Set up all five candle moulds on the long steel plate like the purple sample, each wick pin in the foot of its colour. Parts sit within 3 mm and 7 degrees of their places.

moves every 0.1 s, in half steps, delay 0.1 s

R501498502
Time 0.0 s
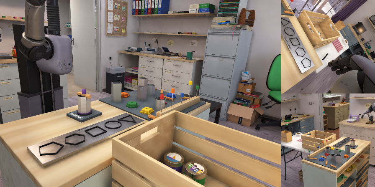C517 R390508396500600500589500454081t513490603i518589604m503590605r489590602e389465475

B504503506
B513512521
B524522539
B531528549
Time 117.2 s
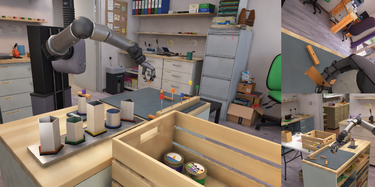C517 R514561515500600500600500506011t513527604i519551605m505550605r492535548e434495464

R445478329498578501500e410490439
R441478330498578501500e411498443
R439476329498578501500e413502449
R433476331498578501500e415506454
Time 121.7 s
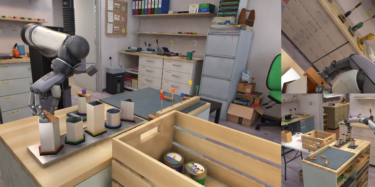C517 R439555373495600497430495429011t512527604i520550605m506551605r492536547e401506443

R499508503
R499508503t502512496i499494498m499494498
Rt501504499i499498499m500498499
R499504503t500499500i500501500m500501500
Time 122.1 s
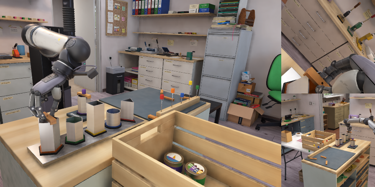C517 R439557373495600497430494429012t513526604i520550605m505551605r492536547e402507443

Rt500499500i500501500
Ri500501500m500501500
hold
R501498502
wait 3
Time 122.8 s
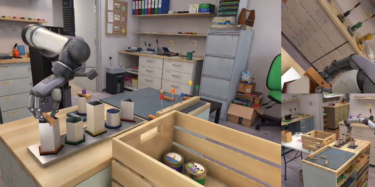C517 R439557373495600497430494429015t513525604i520552606m506552605r492536547e402507443

Rt500496500i500505500m500505500
R499496503t500493500i500507500m500507500r500499504
R499494503t500494500
R499490503t500498500r500499504
R499480504r500499504
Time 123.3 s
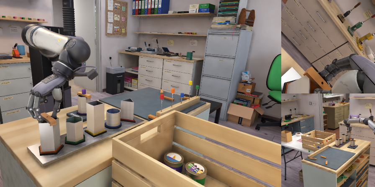C517 R439557373495600497430494429027t512519604i520558606m506559605r492535550e402507443

R502466506r500499504e496496501
R506440513500496500500r500499503
R515420527500490500500r500499502
R534428556502478499500
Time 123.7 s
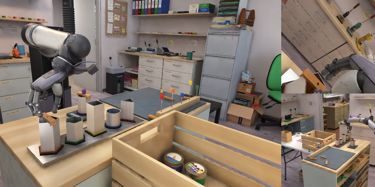C517 R440551373495600497431494428027t513519604i520559606m506559605r492534555e400505443

R552450588502468499500
R572484621503456501500e458492499
R585506642503446501500e463502497
R594520656503440501500
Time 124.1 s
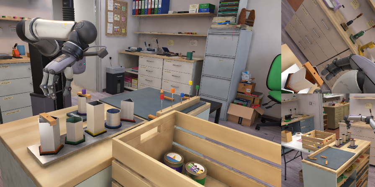C517 R450544390496600497448495415027t513519604i520559606m506559605r492534555e395502443

R599524663504438501500
R600526667504436501500
R600528667504436501500
R600530667504436501500e544478513
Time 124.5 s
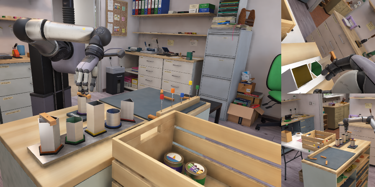C517 R465548415496600496480496402027t513519604i520559606m506559605r492534555e396500444

R600530667506438500500e558476516
R600530667506436500500e571476523
R601530669506436498500e580474530
R601532669504436499500e588476536
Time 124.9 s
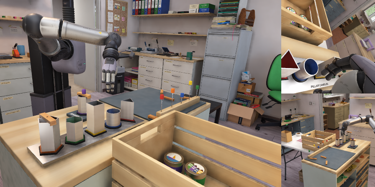C517 R479552437497600497509497400027t513519604i520559606m506559605r492534555e406496448

R601532669504436499500e594480542
R601532669504436501500e599486549
R602532668504436501500e601492557
R602530668504436501500e603500563
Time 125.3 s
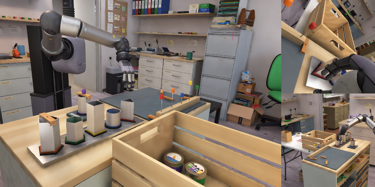C517 R496558466498600498546499411027t513519604i520559606m506559605r492534555e421493455

R602530668504436499500e601506568
R601530669504436499500e598514573
R600530667504436499500e594520578
R601530669504436499500e591530583
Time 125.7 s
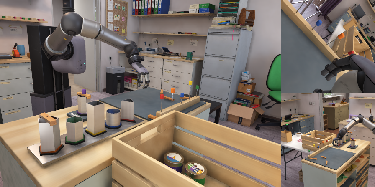C517 R510562488498600498570500429027t513519604i520559606m506559605r492534555e437494466

R601530669504436499500e587538589
R600530667503436497500e582546595
R599528663503438497500e575552599
R589526647503444497500e563554595
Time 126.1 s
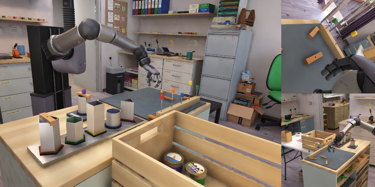C517 R528567517499600499592501461027t513519604i520559606m506559605r492534555e450500481

R577524628503452497500e552554588
R556528593501464497500e537550568
R537530561501476497500
R520528534
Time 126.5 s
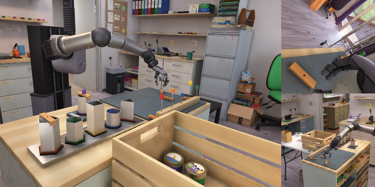C517 R537571533499600499598501481027t513519604i520559606m506559605r492534555e457508493

R508522516
hold
R501506502
R501502502
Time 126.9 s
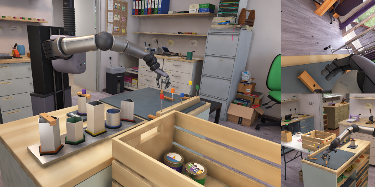C517 R539574536500600500599500484027t513519604i520559606m506559605r492534555e458510495

hold
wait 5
R496498501
hold
hold
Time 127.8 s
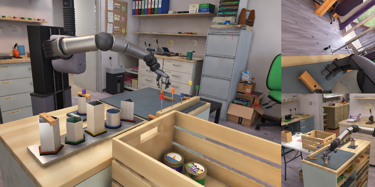C517 R539574536500600500599500484027t513519604i520559606m506559605r492534555e458510495

hold
R498508501
R497516499
R498526501
R498530501
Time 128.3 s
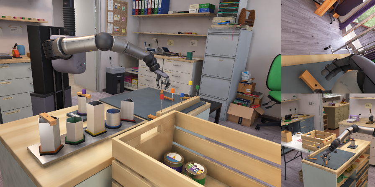C517 R539576536500600500599500484027t513519604i520559606m506559605r492534555e458511495

R500526500
R498518501t500504500i500495500m500495500
R498510501i500494500
R498506501t500504500i500494500m500494500
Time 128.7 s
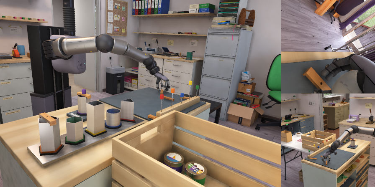C517 R539580536500600500599500484023t513521604i520556606m506557606r492534555e458513495

Rt500504500i499494500m500494500
Ri499494500m500494500
Rt500503500i500494499m500494499
Ri500498499m500498499
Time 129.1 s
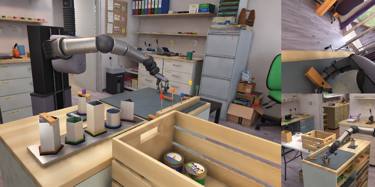C517 R539580536500600500599500484014t513524605i520550606m506550606r492534555e458513495

Rt501510497i499496498m499497498r500500499
Rt502517495i498494498m499495497r500500497
Rt502518494i498492497m499493497
R498486501i499491497m500492497
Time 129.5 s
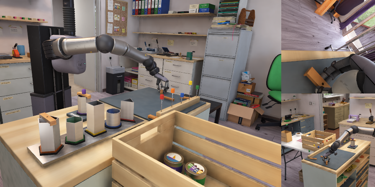C517 R539581536500600500599500484011t513526604i519550606m505550605r492534553e458513495

R497474497i499490497r500500498
R488464483500508500500r500500498
R477462463500518500500r500500498e485470467
R461464435500530500500e477462449
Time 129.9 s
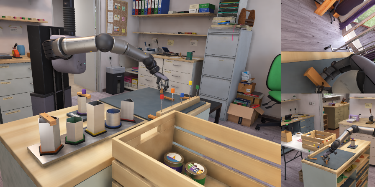C517 R538577534500600500598500483011t513526604i520549606m506550605r492534551e457510493

R448466408500544500500r500500498e466456435
R433466381500556500500e456450424
R422464361500564500500e445448417
R414460349500570500500m499492496r500501499e436448416
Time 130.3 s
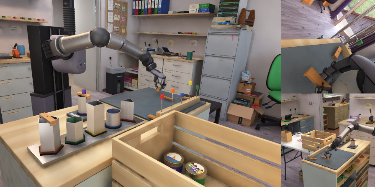C517 R529571517500600500590500456011t513526604i520549606m506550605r492534549e451502482

R410460344500572500500e430454418
R410460343498574501500e427464421
R410460343499574503500r500501499e425470426
R410460343499576503500e425476432
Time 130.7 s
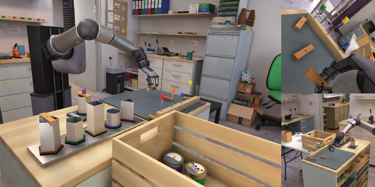C517 R515565492501600500566500425011t513526604i520549606m506550605r492535548e440496469

R410460343501576502500e422482435
R410460343500576500500e421488440
R410460343500574500500e422494444
R410462343499574503500e424498449
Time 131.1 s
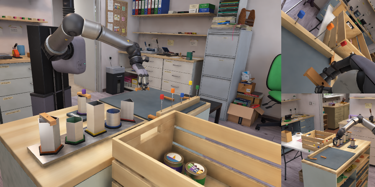C517 R503560470501600500536500407011t513526604i520549606m506550605r492535547e428494459

R410462343499574503500e429502456
R412462344499574503500e435506463
R410460344499574503500e441510467
R412460344498574501500e448514471
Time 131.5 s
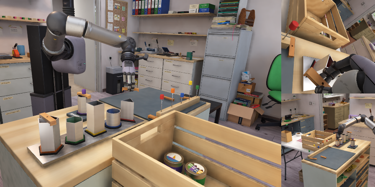C517 R490554445500600500496500400011t513526604i520549606m506550605r492535547e417494452

R410460344498574501500
R413462348500574500500
R416464355500570500500
R426470373498562501500
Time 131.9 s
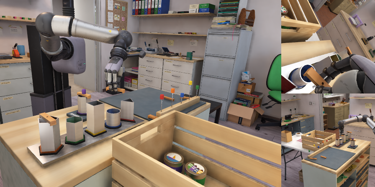C517 R476548420500600501457501410011t513526604i520549606m506550605r492535547e411496449

R437482394498550501500
R456506426498536501500e506520494
R472526454498522501500
R484532478
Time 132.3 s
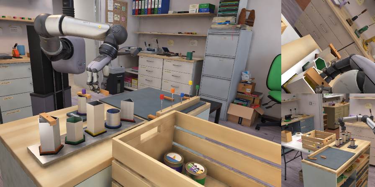C517 R467546403500600501435501424011t513526604i520549606m506550605r492535547e411498448

R492526490
R497518499
R501514502
hold
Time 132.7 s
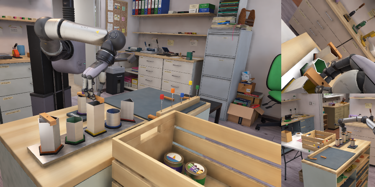C517 R466551401500600500432500426011t513526604i520549606m506550605r492535547e412500447

hold
R499500503
hold
hold
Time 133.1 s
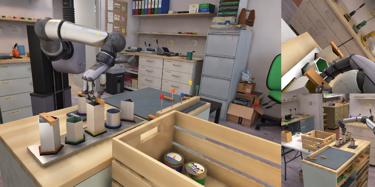C517 R466552401500600500433500426011t513526604i520549606m506550605r492535547e412500447

hold
R499500503497502499500
R497500503494504500500
R497502503494506500500
R497502503494504500500
R499504503
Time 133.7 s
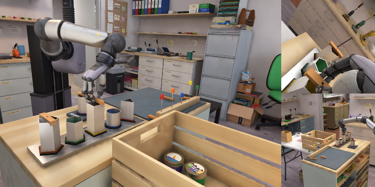C517 R466552401500600497431498428011t513526604i520549606m506550605r492535547e411500447

R499506503
R499506503
R499508503t501513496i498493497m499495498r500501499
R499506503t500504499i499498499m500498499r500501500
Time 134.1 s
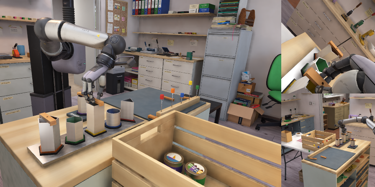C517 R466553401500600496431497428011t513526604i520549606m506550605r492535547e411500447

R499504503t500499500i500501500m500501500r500499500
Rt500498500i501502500m500502500r500499501
Rm500501500
hold
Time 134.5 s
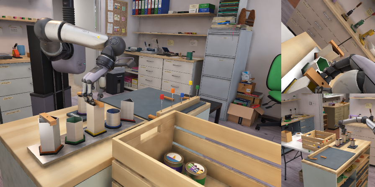C517 R465554401500600496431497428016t513523604i521551606m506552605r492535548e411501447

hold
Rt500496500i500505500m500505500
R501496502t500494500i499508500m500508500r500499503
Ri500507500r500499505
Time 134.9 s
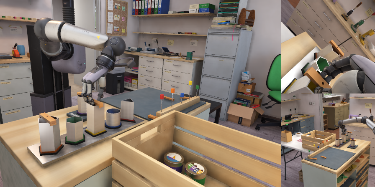C517 R465554401500600496431497428018t513523604i520553605m506553605r492535548e411501447

R501494502t500494500i500507500m500506500
R498488501i500505500r500500504
R499482503t500495501i500501500m499504501r500500503
R499480503t500499500i500499500m500501500
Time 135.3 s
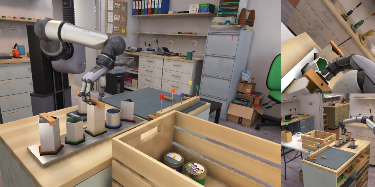C517 R466553401500600496431497428031t513517604i520561605m506560605r492534554e411500447

Rt500502500m500499500
R501496502t500503500m500498500r500500501
R501508502
R501510502
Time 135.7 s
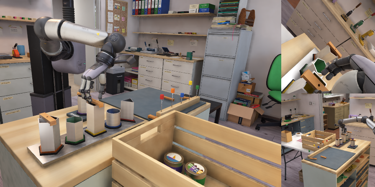C517 R465552401500600496431497428029t513518604i520559605m505560605r492534555e411500447

Rt500501500
R499502503
hold
hold
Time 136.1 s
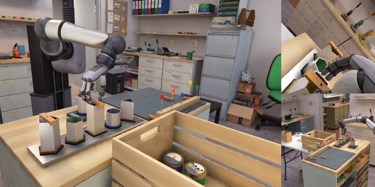C517 R466553401500600496431497428028t513519604i520559605m505559605r492534556e411500447

hold
Rt500499500i500501500
Rt500493502i499509502m499492495
Rt500483501i497519501m499481481
Rt500475499i496524499m500478466
Rt500477497i495520497m501486467
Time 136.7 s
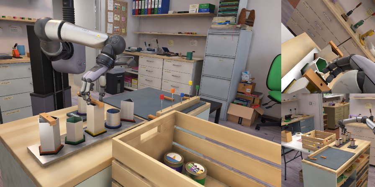C517 R466553401500600496431497428038t513508606i518573607m504544592r492534556e411500447

Ri495511497m501496480
Rm501499492
Rm500500496
Rm500501497
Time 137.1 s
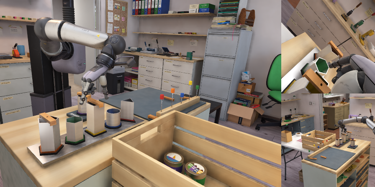C517 R466553401500600496431497428060t512490603i513588604m505535565r492534556e411500447

hold
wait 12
R499484503
R502468506t500503501i500498501
R512446517500494500500
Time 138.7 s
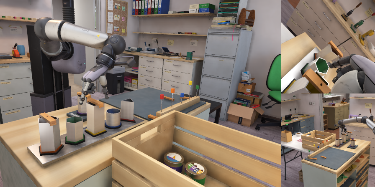C517 R466552401500600496431497428060t513490603i513588604m505537563r492534556e411499448

R524434534500486500500e506476511
R546448563501474502500e509478514
R566476592501462502500e517484513
R587506616501450502500e529486518
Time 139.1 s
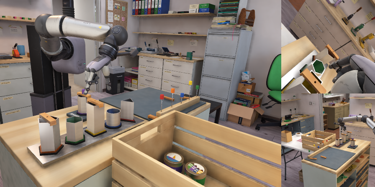C517 R470544407500600496437497422057t513492604i513587605m505537563r492534556e413496450

R602526635501442502500e541488522
R609536643501438502500e554490528
R611540649503436501500e562494534
R611542649503436501500e570498540
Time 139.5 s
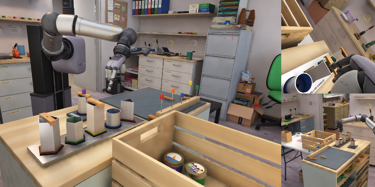C517 R486548427500600496463497407057t513492604i513587605m505537563r492534556e420494454

R611542651503434501500e574502545
R611544651503434501500e578508552
R611542651503434501500e580514558
R611542651503436501500e580520564
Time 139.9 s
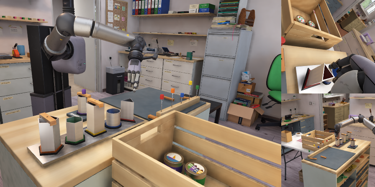C517 R503555450500600497498497400057t513492604i513587605m505537563r492534556e432495462

R611542649503436501500e580524568
R611542649502436499500e580530575
R611542649504434499500e577538578
R611542649504436499500e573546585
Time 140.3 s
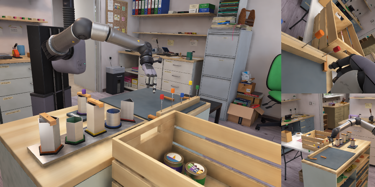C517 R521561473499600498533499405057t513492604i513587605m505537563r492534556e445499473

R607540644502438499500e568552591
R596536630502444499500e559554588
R583532609501452497500
R560532579501464497500
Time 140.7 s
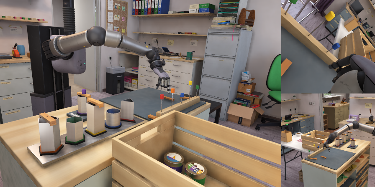C517 R537568495499600500562500421057t513492604i513587605m505537563r492534556e455507487

R538534551501476497500
R520528527
R508522512
hold
